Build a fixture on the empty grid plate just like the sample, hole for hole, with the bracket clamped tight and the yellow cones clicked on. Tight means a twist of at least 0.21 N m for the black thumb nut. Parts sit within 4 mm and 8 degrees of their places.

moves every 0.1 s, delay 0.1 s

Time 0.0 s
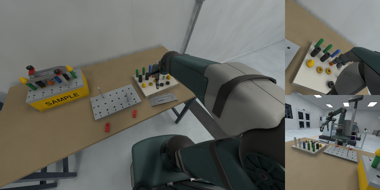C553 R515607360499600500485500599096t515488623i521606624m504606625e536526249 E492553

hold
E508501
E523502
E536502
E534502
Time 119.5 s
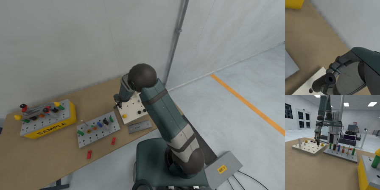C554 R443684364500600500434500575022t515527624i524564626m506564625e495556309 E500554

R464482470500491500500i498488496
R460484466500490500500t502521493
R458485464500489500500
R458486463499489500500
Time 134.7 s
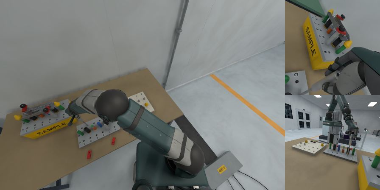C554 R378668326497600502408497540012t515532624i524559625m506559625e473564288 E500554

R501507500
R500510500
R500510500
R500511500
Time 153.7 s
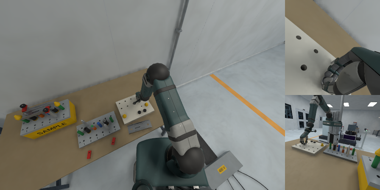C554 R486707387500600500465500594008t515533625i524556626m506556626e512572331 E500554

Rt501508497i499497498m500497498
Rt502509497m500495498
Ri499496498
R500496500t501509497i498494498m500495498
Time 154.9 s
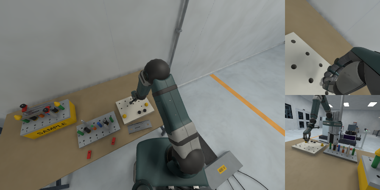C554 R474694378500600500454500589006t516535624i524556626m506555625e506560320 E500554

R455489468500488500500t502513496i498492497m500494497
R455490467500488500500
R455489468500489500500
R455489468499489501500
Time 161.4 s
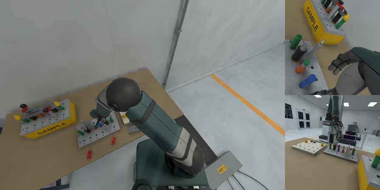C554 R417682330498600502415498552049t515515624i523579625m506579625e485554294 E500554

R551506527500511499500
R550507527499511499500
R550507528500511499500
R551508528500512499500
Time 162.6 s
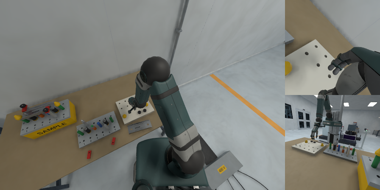C554 R480692363500600500454500589049t515515624i524578625m506579625e510555318 E500554

R550510526500513500500
R548510525500512500500
R540511521500510499500
R528512513500506499500
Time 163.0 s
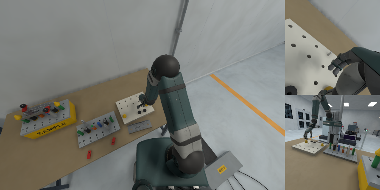C554 R499696373500600500471500596049t515515624i524578625m506579625e519559325 E500554

R516510508500503500500
R508508503500502500500
R504504502
hold
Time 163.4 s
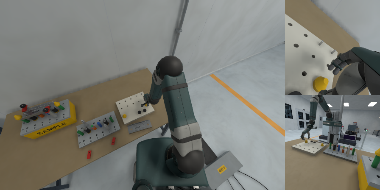C554 R505700376500600500476500597049t515515624i524578625m506579625e522562328 E500554

R500500500
hold
R500500500
R500504500
R499512501
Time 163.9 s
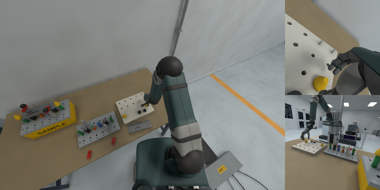C554 R505701376500600500476500597049t515515624i524578625m506579625e521563328 E500554

R498518501
R499520501
R500515500
hold
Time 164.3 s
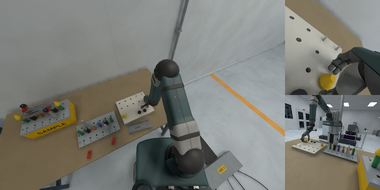C554 R505708376500600500476500597049t515515624i524578625m506579625e520569332 E500554

hold
R500500500
hold
Rt500505500i500495500m500495500
hold
Rt500505500m500495500
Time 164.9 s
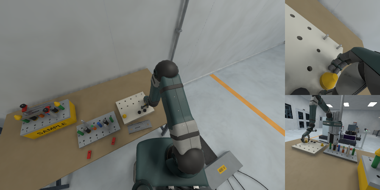C554 R505709376500600500476500597044t515517624i524576625m506576625e520570332 E500554

Rt500504500i500496500m500495500
Rt500504500i500496500m500495500
Rt500504500i500496500m500495500
Rt500504500i500496500m500495500
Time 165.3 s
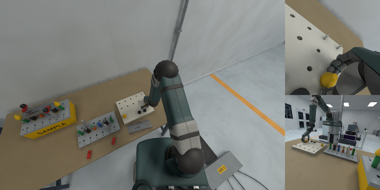C554 R505709376500600500476500597033t515522624i524571625m506570625e520570332 E500554

Rt500499500i500496500m500499500
Rt500501500i500501500
Rt501513497i499496499m500494498
Rt502525493i498491498m500489496
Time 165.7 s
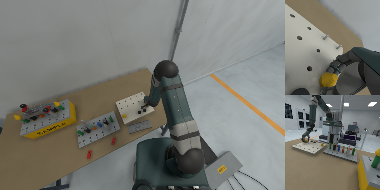C554 R505709376500600500476500597032t515522625i524569625m506568625e520570332 E500554

Ri498489498
R499496500500499500500t502522494i498488497m499488496
R498489499
R492483495500498500500
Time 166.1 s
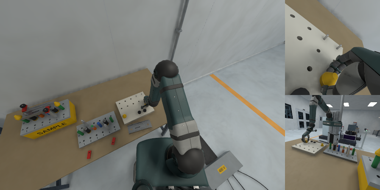C554 R505707376500600500475500597028t515525624i524568625m506567625e520568331 E500554

R483482490500495500500
R473483485500493500500
R463485481500490500500
R457486478500489500500
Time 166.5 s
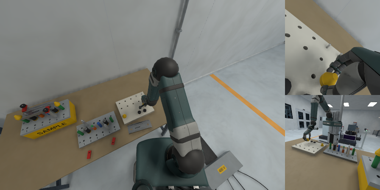C554 R496700372500600500468500595028t516525624i524568625m506567625e515561325 E500554

R454486476500488500500t501524492m500488495
R453486475500488500500t501527491i499486496m500486495
R452487474500488500500t502530489i498485495m500485494
R451488474499488500500t502530489
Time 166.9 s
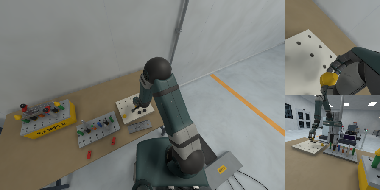C554 R478694362500600500451500587027t515526624i524568625m506567625e505556317 E500554

R451489474500488500500m500484493
R451489473500488501500
R452490473500488500500
R452491474500488500500
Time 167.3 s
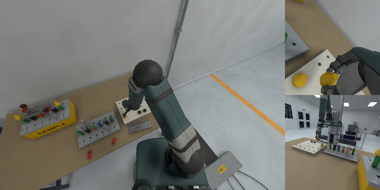C554 R458690351500600500436500577027t514526624i524568625m506567625e497554308 E500554

R451491474500488500500
R453492474500489500500
R456494475500490501500
R464499479500493501500
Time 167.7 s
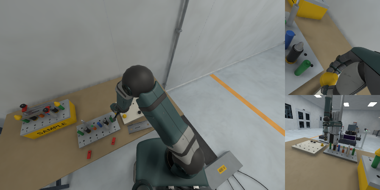C554 R438686341501600500424500565027t514525624i524568625m506567625e490553300 E500554

R477505486499495500500
R487507492
R494506496500499501500
R498504498
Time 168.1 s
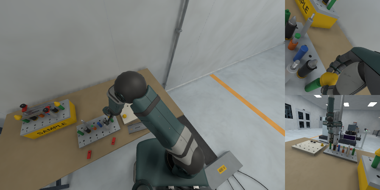C554 R430688336500600500420501560027t514525624i524568625m506567625e486556299 E500554

hold
hold
hold
R501501499501500501500
R501502499
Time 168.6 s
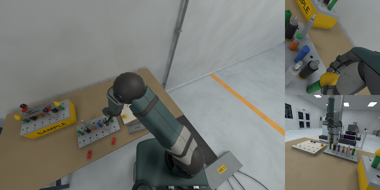C554 R429689336500600500420500560027t514525624i524568625m506567625e485557299 E500554

R501503499501500501500
R500503499
R500503500
R500503500
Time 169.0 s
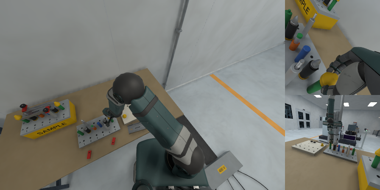C554 R429690336498600501420498560027t514525624i524568625m506567625e485558300 E500554

R501503500
R500504500
R500505500
R500507500
